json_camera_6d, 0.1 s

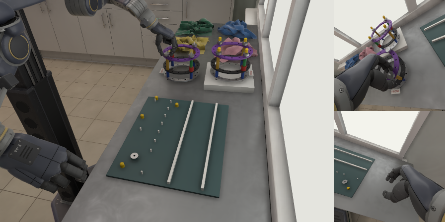R -201 124 521, 15 53 83, 94 17 -29, 32, tips 15 23 125, 24 70 126, 7 70 125, -10 40 66, -21 39 60. L -1 -267 1153, 4 79 62, -100 7 -2, 25, tips 14 -27 124, 24 -66 126, 6 -66 126, -10 -42 56, -22 -41 51. Base. Camera 641, -4 -79 -62
{"right": {"position": [-0.201, 0.124, 0.521], "rotation": [0.296, -0.828, 0.476, 0.943, 0.173, -0.285], "gripper": 0.032, "thumb": [0.015, 0.023, 0.125], "index": [0.024, 0.070, 0.126], "middle": [0.007, 0.070, 0.125], "ring": [-0.010, 0.040, 0.066], "little": [-0.021, 0.039, 0.060]}, "left": {"position": [-0.001, -0.267, 1.153], "rotation": [0.055, 0.613, -0.788, -0.998, 0.068, -0.017], "gripper": 0.025, "thumb": [0.014, -0.027, 0.124], "index": [0.024, -0.066, 0.126], "middle": [0.006, -0.066, 0.126], "ring": [-0.010, -0.042, 0.056], "little": [-0.022, -0.041, 0.051]}, "base": [0.000, 0.000, 0.000]}

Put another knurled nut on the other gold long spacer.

{"right": {"position": [-0.201, 0.124, 0.521], "rotation": [0.296, -0.829, 0.476, 0.943, 0.173, -0.285], "gripper": 0.032, "thumb": [0.015, 0.023, 0.125], "index": [0.024, 0.071, 0.126], "middle": [0.007, 0.070, 0.125], "ring": [-0.010, 0.040, 0.065], "little": [-0.021, 0.039, 0.060]}, "left": {"position": [-0.001, -0.267, 1.153], "rotation": [0.056, 0.614, -0.788, -0.998, 0.068, -0.018], "gripper": 0.036, "thumb": [0.015, -0.022, 0.124], "index": [0.024, -0.072, 0.126], "middle": [0.006, -0.073, 0.126], "ring": [-0.010, -0.039, 0.059], "little": [-0.021, -0.038, 0.054]}, "base": [0.000, 0.000, 0.000]}
